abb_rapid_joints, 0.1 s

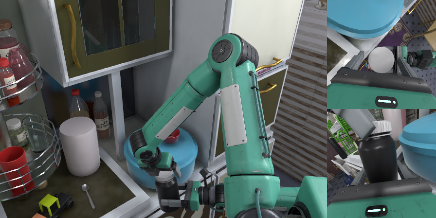R joints 54 -18 -95 65 -152 2 -143, 418 453 61, 7 98 -16, 98 -10 -15, 79. L joints 130 5 130 121 85 60 -121, 435 464 148, 36 -29 -89, -21 -95 22, 96. Torso joints 731. Camera -328 385 898, 84 9 -53, 11 -99 0
T_ROB_R: MoveAbsJ [54.2,-17.8,-94.6,65.4,-151.6,2.5,-142.8], vmax, fine, tool0;
T_ROB_R: g_MoveTo 78.7;
T_ROB_L: MoveAbsJ [130.1,4.8,130.2,121.2,84.5,60.2,-121.0], vmax, fine, tool0;
T_ROB_L: g_MoveTo 95.9;
Set_torso [731.3];

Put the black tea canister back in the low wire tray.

T_ROB_R: MoveAbsJ [54.2,-17.8,-94.6,65.4,-151.7,2.5,-142.9], vmax, fine, tool0;
T_ROB_R: g_MoveTo 68.9;
T_ROB_L: MoveAbsJ [132.4,8.9,131.8,125.3,94.8,59.8,-129.2], vmax, fine, tool0;
